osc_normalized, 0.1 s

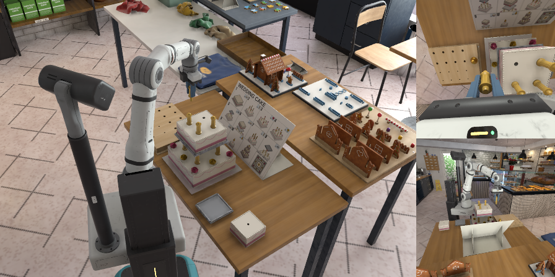R 466 -290 327, 1 -1 -100, -95 -32 -1, 23. Base. Camera -964 11 1330, 73 -19 -66, -25 -97 1

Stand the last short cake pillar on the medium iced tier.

[-0.126, -0.050, 0.050, 0.000, 0.000, 0.000, 1.00, 0.000, 0.000, 0.000]
